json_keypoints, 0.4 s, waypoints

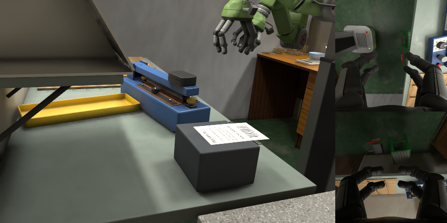R 368 -115 132, 47 0 -88, 0 100 0, 28, tips 18 -22 131, 18 22 131, -18 22 131, -18 -22 131. L 512 88 162, 0 0 -100, 100 -1 0, 61, tips 18 39 147, 18 -38 147, -18 -38 147, -18 39 147. Base. Camera 995 937 292, -29 -89 -35, -96 29 5
{"right": {"points": [311.3, -115.3, 238.4, 367.6, -139.0, 132.4, 367.5, -91.4, 132.4], "thumb": [18.4, -21.8, 130.8], "index": [18.4, 21.8, 130.7], "middle": [-18.4, 21.8, 130.7], "ring": [-18.4, -21.9, 130.7]}, "left": {"points": [511.2, 88.0, 282.4, 552.3, 87.8, 162.5, 470.8, 88.3, 162.3], "thumb": [18.4, 39.0, 146.7], "index": [18.4, -38.4, 146.7], "middle": [-18.4, -38.4, 146.7], "ring": [-18.4, 38.9, 146.7]}, "base": [0.0, 0.0, 0.000]}

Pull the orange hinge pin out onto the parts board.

{"right": {"points": [474.0, -80.1, 272.4, 473.6, -104.3, 152.5, 473.7, -56.4, 152.3], "thumb": [18.4, -21.7, 130.9], "index": [18.4, 22.5, 130.5], "middle": [-18.4, 22.5, 130.5], "ring": [-18.4, -22.5, 130.5]}, "left": {"points": [511.9, 89.3, 298.4, 552.9, 89.1, 178.5, 471.4, 89.5, 178.4], "thumb": [18.4, 38.7, 147.2], "index": [18.4, -38.7, 146.8], "middle": [-18.4, -38.7, 146.8], "ring": [-18.4, 38.7, 146.8]}}
